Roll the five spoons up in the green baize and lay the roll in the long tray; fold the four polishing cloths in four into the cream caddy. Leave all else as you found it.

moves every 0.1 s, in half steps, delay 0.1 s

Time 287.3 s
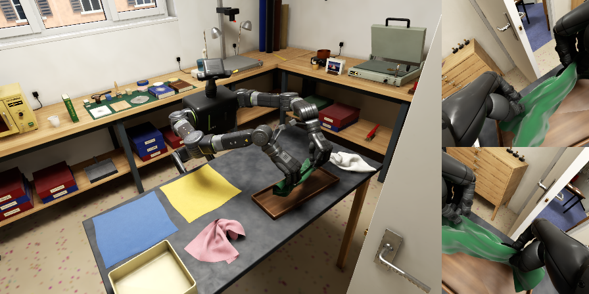C533 R561671454519598507569492428005t508529625i518545624m505552626r487547622l473549609e464649495 L589671474487598484453508588000t519465625i524450626m503453625r487453622l473451610e582644581

R485492522e477498493 L485492522
R469488542e457500484 L469488542
R456486560e439502479 L457486563
R452490572e439506481 L451490573
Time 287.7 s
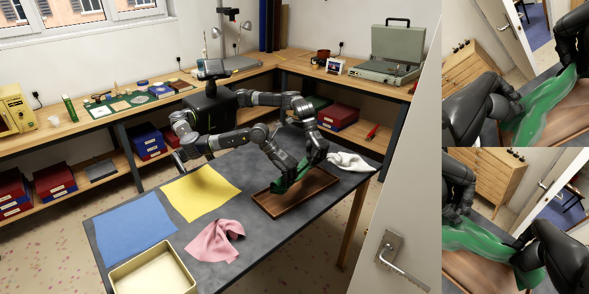C533 R557670458519598507569492428005t508529625i518545624m505552626r487547622l473549609e459648493 L585671479488598484453509588000t519465625i524450626m503453625r487453622l473451610e585644584

R446494580e438506483 L448494581
R445496584500500500500e437504487 L446496582
R442498585 L442498585
R442500587 L442500585
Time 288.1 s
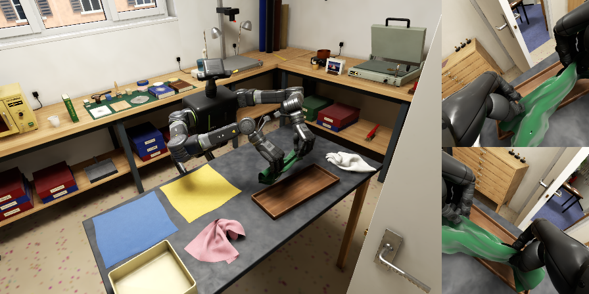C533 R547670474520598506569491428005t508529625i518545624m505552626r487547622l473549609e446649490 L575670494488598483453509588000t519465625i524450626m503453625r487453622l473451610e593643596

R442502587 L442502587
R442502587504498501500 L442502585503502503500e517494545
R443502583512498509500 L443502583512502509500e511488534
R445504584520500514500 L445504584520500514500e507488526
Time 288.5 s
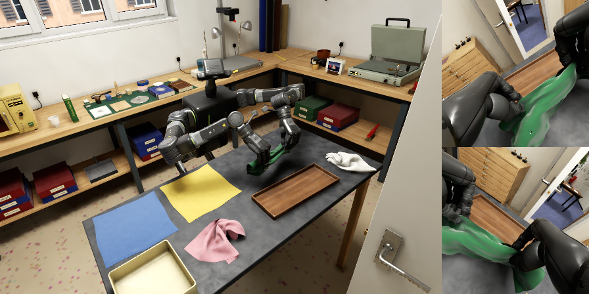C533 R536670490519598507569492428005t508529625i518545624m505552626r487547622l473549609e436650489 L564671511487598484453508588000t519465625i524450626m503453625r487453622l473451610e598643607

R445504584518500513500 L445506584517500513500e507494526
R444506586 L445506584
R446508582e474492501 L446508582504502501500
R447512578 L447510578
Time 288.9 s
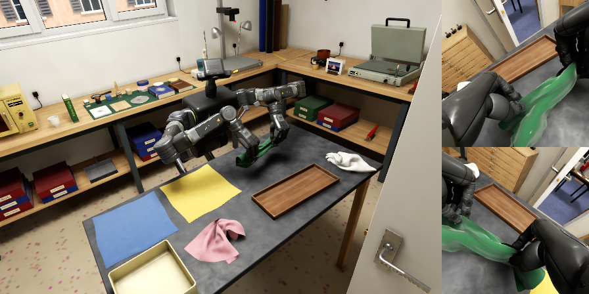C533 R525672507513598516569503428005t508529625i518545624m505552626r487547622l473549609e432649489 L553672527481598492452498588000t519465625i524450626m503453625r487453622l473451610e599641613

R452514572 L452514572
R456518567 L456518567
R462520556 L464522557
R468522546 L468522546
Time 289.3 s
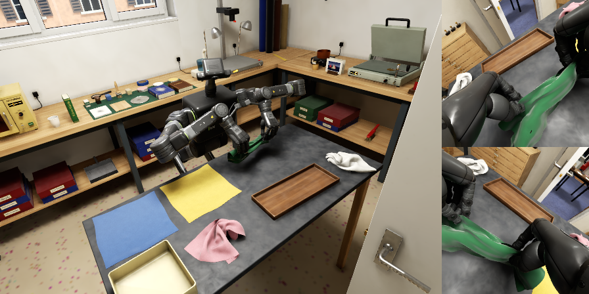C533 R516676522513598516570503428004t508529625i518545624m505552626r487547622l473549609e428649489 L543676543481598493453497588000t519465625i524450626m503453625r487453622l473451610e601642619

R478524530 L476524529
R487526517 L487526517
R497526503 L499528504e501508503
R504524495 L504526495
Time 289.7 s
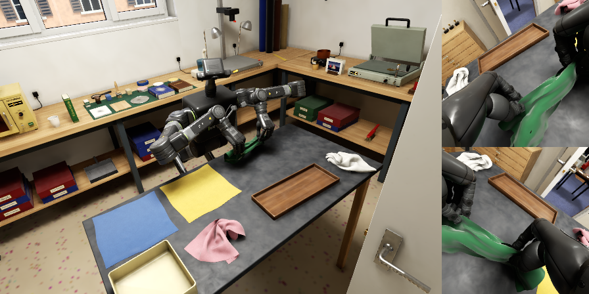C533 R513681526512598516570503428004t508529625i518545624m505552626r487547622l473549609e428650489 L540681547481598493453497588000t519465625i524450626m503453625r487453622l473451610e601643619

R509522486 L509524486
R513522483 L513524483
R513522482 L513522482
R513520482 L513520482
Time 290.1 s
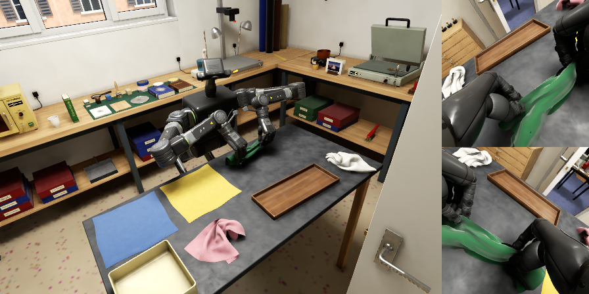C533 R515687523512598517570504428004t508529625i518545624m505552626r487547622l473549609e427655488 L543687543481598494453497588000t519465625i524450626m503453625r487453622l473451610e602646619

R511518483 L513518483
R510514485 L511514487
R505508491 L507508494
hold
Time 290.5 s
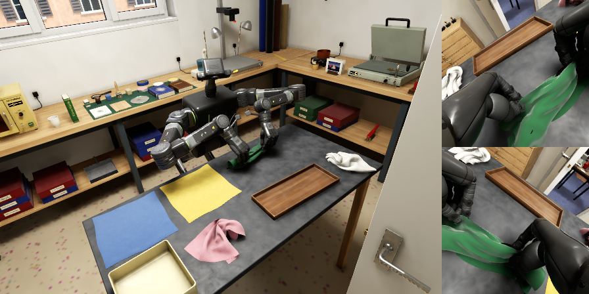C533 R517690519512598517570504428004t508529625i518545624m505552626r487547622l473549609e427657488 L545691540481598494453496588000t519465625i524450626m503453625r487453622l473451610e602649618

L500498500
hold
hold
hold
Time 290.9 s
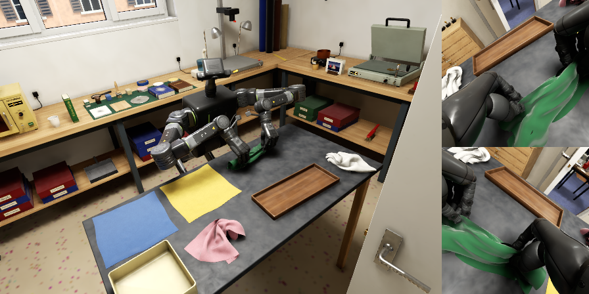C533 R517690519512598517570503428004t508529625i518545624m505552626r487547622l473549609e427657488 L545691540481598493453497588000t519465625i524450626m503453625r487453622l473451610e602649618

hold
hold
hold
hold
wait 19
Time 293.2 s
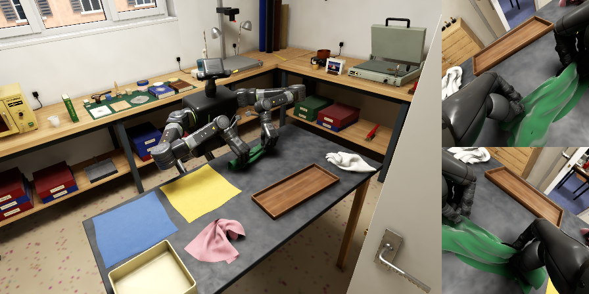C533 R517690519512598517570503428004t508529625i518545624m505552626r487547622l473549609e427657488 L545691540481598493453497588000t519465625i524450626m503453625r487453622l473451610e602649618

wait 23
R500498500
L499500502
R500502500 L499502502
R499504502 L499504502
R499506502e500498500 L500504500
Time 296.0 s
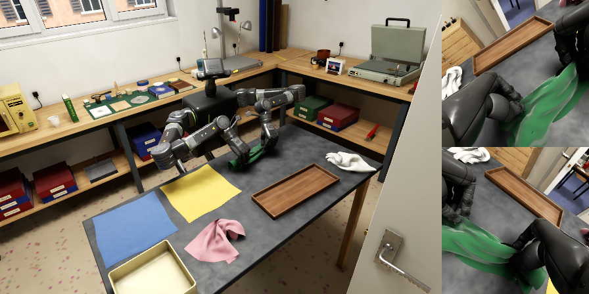C533 R517691519512598517570503428004t508529625i518545624m505552626r487547622l473549609e427658488 L545691540481598493453497588000t519465625i524450626m503453625r487453622l473451610e602649618

R499506502 L500506500
R500508500 L500506500
R500508500 L498506499
R500510500 L498506499
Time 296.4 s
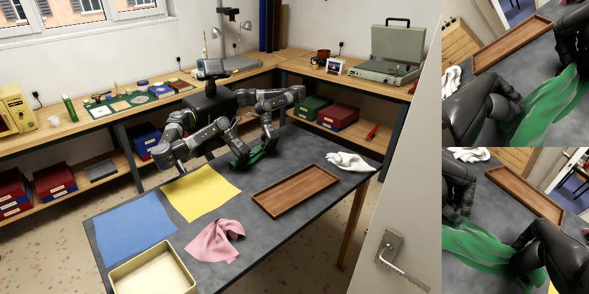C533 R518692519512598517570503428004t508529625i518545624m505552626r487547622l473549609e427658488 L546693540481598494453497588000t519465625i524450626m503453625r487453622l473451610e602650618

R498510499 L498506499
R497508501 L500504500
R499496502 L499498502
hold
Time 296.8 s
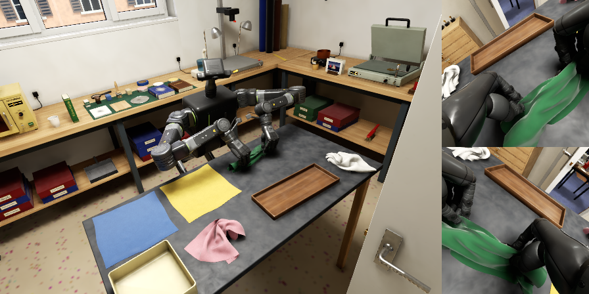C533 R518694519512598517570503428004t508529625i518545624m505552626r487547622l473549609e427659488 L546694539481598494453497588000t519465625i524450626m503453626r487453622l473451610e602651618

R499496502
hold
hold
hold
